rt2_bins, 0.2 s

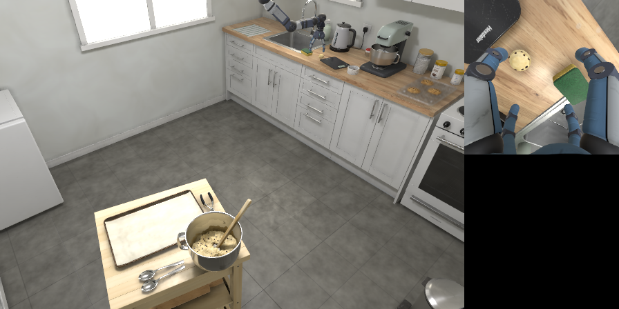R 456 -225 987, 0 0 -100, 10 100 0, 141, tips 0 -78 147, 78 0 147, 0 78 147, -78 0 147. Base. Camera -1870 -1939 2022, 49 61 -62, 78 -63 0

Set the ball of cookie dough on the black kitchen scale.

0 129 125 128 128 128 111 44 128 131 128 122 128 128 128 122 128 134 128 128 128 128 128
